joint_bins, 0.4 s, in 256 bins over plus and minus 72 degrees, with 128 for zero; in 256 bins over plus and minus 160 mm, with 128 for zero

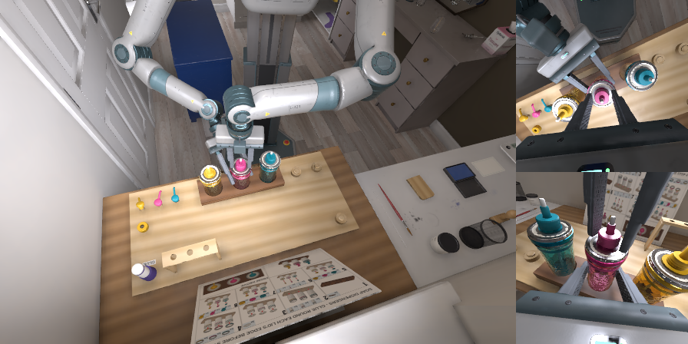R joints 17 42 -63 111 -13 -37 59, 557 -125 907, 74 41 -53, 48 -88 0, 64. L joints 69 -1 -89 80 69 -87 80, 557 -125 1001, 0 0 -100, 2 100 0, 45. Torso joints 929. Base. Camera 961 -114 1656, -49 6 -87, 2 100 5

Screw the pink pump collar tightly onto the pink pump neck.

128 128 128 128 128 128 128 107 122 128 137 128 121 121 201 91 128 128 128 128
